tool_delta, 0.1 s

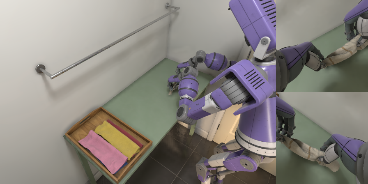R 304 896 1150, -7 100 -6, -84 -2 54, 9, tips 13 34 124, 22 59 126, 4 58 127, -12 50 122. L 237 896 1025, 3 100 9, 84 2 -54, 2, tips 17 -39 124, 21 -58 126, 3 -53 125, -12 -49 121. Base. Camera 972, -1 68 74, 100 2 0

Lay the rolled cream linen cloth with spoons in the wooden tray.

R501503485499500500491t503514496i499489496m500494498r500499500 L501497485501500500498t500490497i500507497m500503499r500500500
